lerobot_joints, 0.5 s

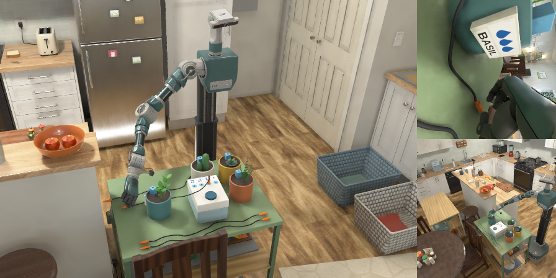R joints 17 52 -18 55 32 -26 -17, 536 -638 22, 5 -58 -81, 100 9 0, 11, tips 17 28 106, 18 66 108, 6 43 74, -10 41 66, -22 39 59. Torso joints 845. Base. Camera 2091 -750 1374, -80 28 -54, 32 95 2
{"j1.pos": 16.6, "j2.pos": 52.3, "j3.pos": -17.6, "j4.pos": 55.2, "j5.pos": 32.2, "j6.pos": -25.8, "j7.pos": -17.4, "grip.pos": 11, "thumb_x.pos": 17.5, "thumb_y.pos": 28.3, "thumb_z.pos": 106.4, "index_x.pos": 17.5, "index_y.pos": 65.5, "index_z.pos": 107.9, "middle_x.pos": 6.5, "middle_y.pos": 43.2, "middle_z.pos": 74.4, "ring_x.pos": -10.0, "ring_y.pos": 40.6, "ring_z.pos": 65.9, "little_x.pos": -21.5, "little_y.pos": 38.7, "little_z.pos": 59.5, "t1.pos": 845.0, "forward.pos": 0.0, "left.pos": 0.0, "turn_left.pos": 0.0}

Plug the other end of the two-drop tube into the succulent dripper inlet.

{"j1.pos": 18.1, "j2.pos": 49.6, "j3.pos": -18.2, "j4.pos": 50.4, "j5.pos": 29.8, "j6.pos": -22.4, "j7.pos": -18.1, "grip.pos": 11, "thumb_x.pos": 17.5, "thumb_y.pos": 28.2, "thumb_z.pos": 106.4, "index_x.pos": 17.5, "index_y.pos": 65.3, "index_z.pos": 107.9, "middle_x.pos": 6.5, "middle_y.pos": 43.3, "middle_z.pos": 74.6, "ring_x.pos": -10.0, "ring_y.pos": 40.7, "ring_z.pos": 65.5, "little_x.pos": -21.3, "little_y.pos": 38.6, "little_z.pos": 59.4, "t1.pos": 845.0, "forward.pos": 0.0, "left.pos": 0.1, "turn_left.pos": 0.0}
